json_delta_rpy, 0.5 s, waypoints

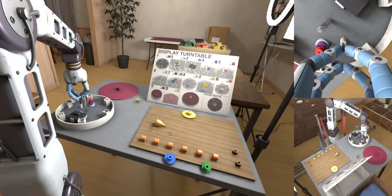R 598 297 824, 8 12 -99, -81 59 1, 2, tips 18 -8 147, 18 10 147, -18 6 146, -18 -7 146. Base. Camera 246 -306 1168, 75 47 -48, 55 -83 5

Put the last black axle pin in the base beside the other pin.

{"arm": {"position": {"x": 0.4, "y": 0.5, "z": -10.4}, "rotation": {"roll": 0.0, "pitch": -0.1, "yaw": 0.0}, "grip": 0.00, "thumb": {"thumb_x": 0.0, "thumb_y": 3.9, "thumb_z": -2.4}, "index": {"index_x": 0.0, "index_y": -6.7, "index_z": -2.9}, "middle": {"middle_x": 0.0, "middle_y": -3.7, "middle_z": -1.7}, "ring": {"ring_x": 0.0, "ring_y": 3.5, "ring_z": -1.7}}, "base": {"forward": 0.0, "left": -0.2, "turn_left": 0.0}}
